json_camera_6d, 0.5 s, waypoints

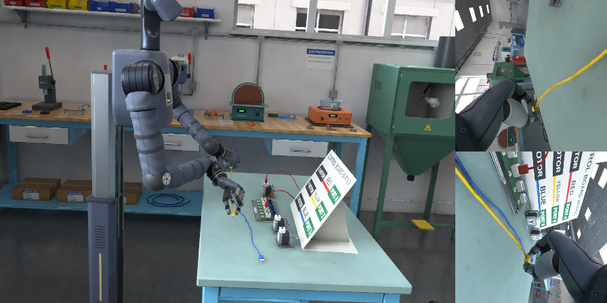R 21 226 1660, -6 85 -53, 100 1 -8, 4, tips 15 33 124, 16 59 126, 7 45 63, -10 43 56, -22 41 51. L 19 81 2227, -5 50 86, -100 5 -8, 5, tips 15 -32 125, 16 -58 126, 6 -45 63, -10 -42 56, -22 -41 51. Base. Camera 679, 6 -97 -24
{"right": {"position": [0.021, 0.226, 1.660], "rotation": [0.063, 0.533, 0.844, 0.996, 0.014, -0.083], "gripper": 0.004, "thumb": [0.015, 0.033, 0.124], "index": [0.016, 0.059, 0.126], "middle": [0.007, 0.045, 0.063], "ring": [-0.010, 0.043, 0.056], "little": [-0.022, 0.041, 0.051]}, "left": {"position": [0.019, 0.081, 2.227], "rotation": [0.081, 0.864, -0.496, -0.996, 0.048, -0.080], "gripper": 0.005, "thumb": [0.015, -0.032, 0.125], "index": [0.016, -0.058, 0.126], "middle": [0.006, -0.045, 0.063], "ring": [-0.010, -0.042, 0.056], "little": [-0.022, -0.041, 0.051]}, "base": [0.000, 0.000, 0.000]}

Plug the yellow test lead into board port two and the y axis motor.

{"right": {"position": [0.055, 0.173, 1.619], "rotation": [0.320, 0.354, 0.879, 0.947, -0.080, -0.312], "gripper": 0.000, "thumb": [0.016, 0.042, 0.122], "index": [0.017, 0.050, 0.123], "middle": [0.007, 0.045, 0.063], "ring": [-0.010, 0.043, 0.056], "little": [-0.021, 0.041, 0.051]}, "left": {"position": [0.038, 0.039, 2.168], "rotation": [0.356, 0.708, -0.610, -0.934, 0.248, -0.258], "gripper": 0.000, "thumb": [0.016, -0.042, 0.122], "index": [0.018, -0.049, 0.123], "middle": [0.006, -0.045, 0.063], "ring": [-0.010, -0.043, 0.056], "little": [-0.021, -0.041, 0.051]}, "base": [0.000, 0.000, -0.001]}
